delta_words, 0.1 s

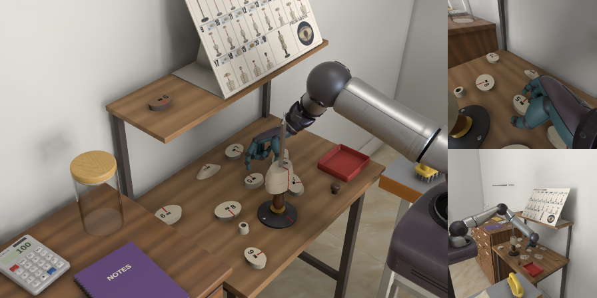R 105 1012 1262, -16 86 -48, -95 0 31, 38, tips 15 10 125, 15 83 126, 6 44 74, -10 40 66, -21 39 60. Base. Camera 1070, 0 60 80, 100 0 0

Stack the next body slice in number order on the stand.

R left 2 down 2 away 3 tipaway 0 open 1t500500500i500501500m500500499r500500500l500500500 B500500500
